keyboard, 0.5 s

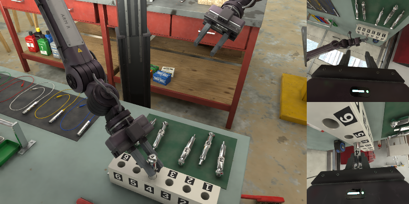R 2 490 352, 61 56 -56, 68 0 73, 19. L 151 317 645, -60 48 -64, 80 28 -53, 45. Camera 602, 0 63 78, 100 0 0

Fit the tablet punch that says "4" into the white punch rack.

R> f11 s1 x18
